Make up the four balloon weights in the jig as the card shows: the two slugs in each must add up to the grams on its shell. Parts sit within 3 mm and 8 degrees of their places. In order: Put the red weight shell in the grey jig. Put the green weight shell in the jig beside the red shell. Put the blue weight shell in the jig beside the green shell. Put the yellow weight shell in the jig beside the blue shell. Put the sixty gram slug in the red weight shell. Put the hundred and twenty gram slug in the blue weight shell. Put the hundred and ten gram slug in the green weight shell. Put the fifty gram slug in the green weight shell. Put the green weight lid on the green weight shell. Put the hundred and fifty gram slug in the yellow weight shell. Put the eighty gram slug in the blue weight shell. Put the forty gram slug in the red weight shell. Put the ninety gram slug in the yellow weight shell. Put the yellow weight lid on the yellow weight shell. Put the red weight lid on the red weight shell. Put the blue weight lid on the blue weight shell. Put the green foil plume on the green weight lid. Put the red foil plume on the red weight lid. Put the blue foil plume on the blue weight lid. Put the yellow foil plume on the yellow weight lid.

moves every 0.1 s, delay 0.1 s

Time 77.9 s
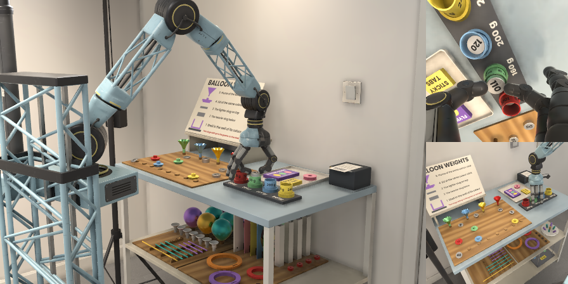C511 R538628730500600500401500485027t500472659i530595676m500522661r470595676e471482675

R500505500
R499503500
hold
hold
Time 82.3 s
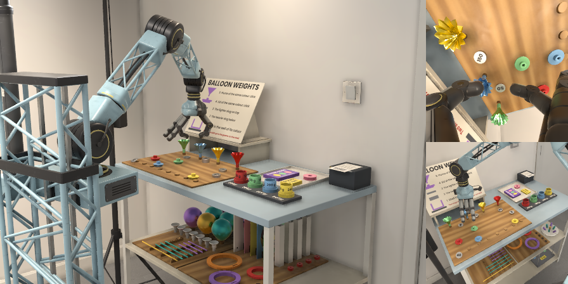C511 R475616843498600503403499475046t500465658i530619662m500533660r470625657e455502739

R482525533502499499500
R487528524
R492527513
R497524506
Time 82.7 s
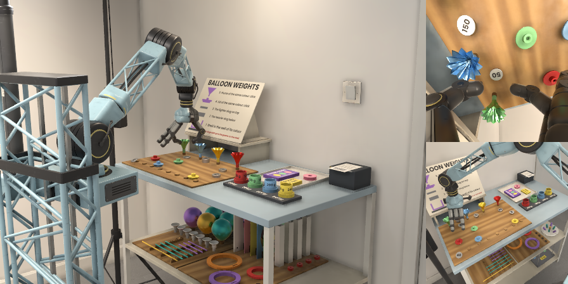C511 R468627856499600504403500474046t500465658i530619662m500533660r470625657e453512749

R499514501
hold
R501499499
hold
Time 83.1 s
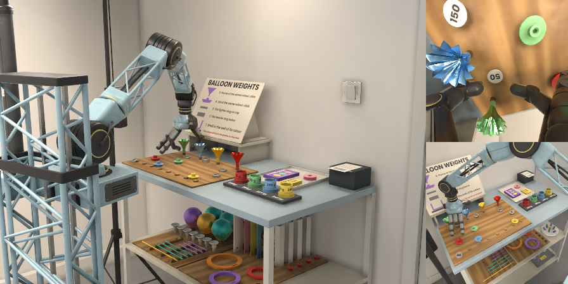C511 R468632857499600505403500474046t500465658i530619662m500533660r470625657e453513750

hold
hold
R500508500
R501516500
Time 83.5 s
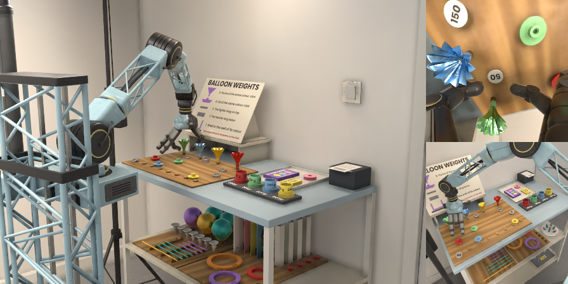C511 R468632857499600505403500474046t500465658i530619662m500533660r470625657e453514750

R501520500
R501518500500500501500
R500514500
R501510500500500500500
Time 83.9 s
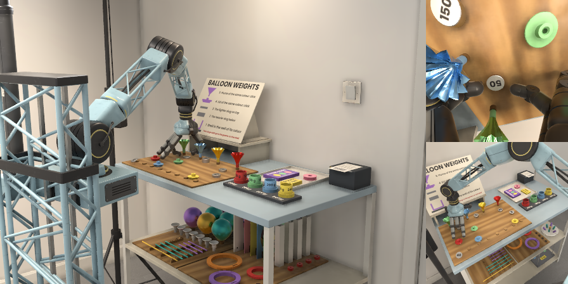C511 R468640857498600505403499474046t500465658i530619662m500533660r470625657e455518752

hold
Rt500499501m500499500
Rt500501500i500504497m500496499r500499501
Rt500503500i500499501m500493498r500494505
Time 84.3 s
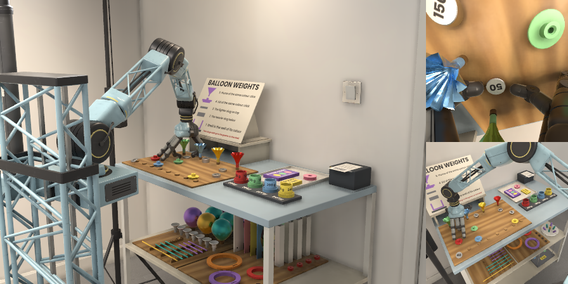C511 R468642857498600505403499474044t500465658i530620661m500532660r470624657e455519753

Rt500505498i500495504m500490497r500491508
Rt500507498i500491507m500490497r500492507
Rt500507498m500492498r500492506
Rt500506499m500494499r500492506
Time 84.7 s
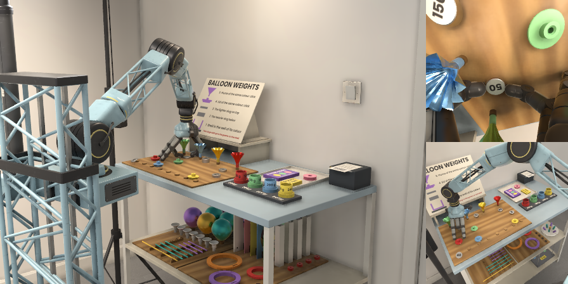C511 R468642857497600504403499474029t500470656i530619662m500522657r470616664e455519753

Rt500505499i500492506m500495499r500493505
Rt500506499i500492506m500493498r500494504
Ri500492506m500492498
R501501500t500506498i500492506
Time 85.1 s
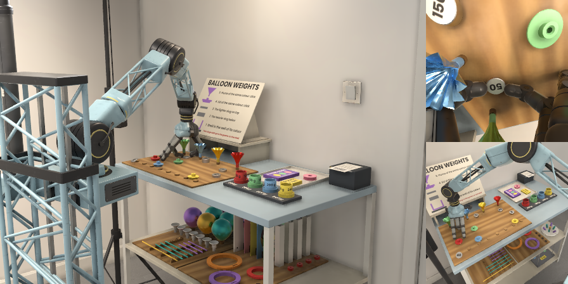C511 R468641857496600505404498474028t500471657i530616665m500522659r470611668e456519752

R501500500t500507498i500492506m500491497
R501498500m500490496
R501497499t500507498
R500495499
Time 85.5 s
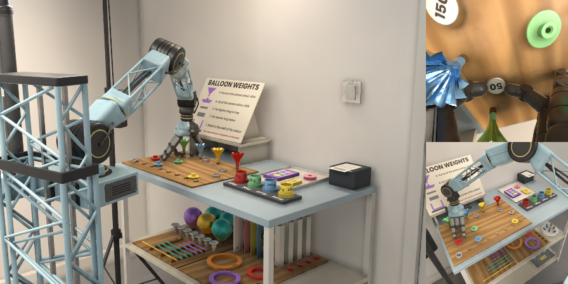C511 R468640857497600505403498474028t500472658i530611668m500523659r470606671e455518752

R500491500
R500485500
R500478500
R500474499
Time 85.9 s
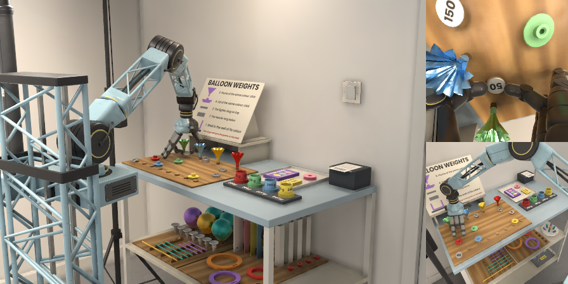C511 R468634857498600505403500474027t500472658i530608670m500523659r470603673e454515750

R501472497
R505473491
R509473485500502500500
R514476476499503500500
